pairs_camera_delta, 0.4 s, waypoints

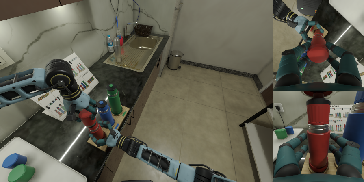R -212 213 594, -92 -28 26, 39 -68 62, 58, tips 19 -36 131, 19 38 131, -19 37 131, -19 -38 131. L -217 103 477, 0 68 73, -98 14 -13, 37, tips 19 26 131, 19 -27 131, -19 -28 131, -19 26 131. Base. Camera 1544, 0 -68 -74

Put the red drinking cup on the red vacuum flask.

R: position x=+0 y=+0 z=+0 grip=-20 thumb thumb_x=+0 thumb_y=+1 thumb_z=+0 index index_x=+0 index_y=-2 index_z=-1 middle middle_x=+0 middle_y=-2 middle_z=-1 ring ring_x=+0 ring_y=+8 ring_z=+0 | L: position x=+1 y=+30 z=+32 rotation rx=+0.3 ry=-3.0 rz=-3.3 grip=-15 thumb thumb_x=-1 thumb_y=-14 thumb_z=-4 index index_x=+1 index_y=+24 index_z=-8 middle middle_x=+1 middle_y=+24 middle_z=-8 ring ring_x=+1 ring_y=-22 ring_z=-8 | base forward=+0 left=+0 turn_left=+0.0
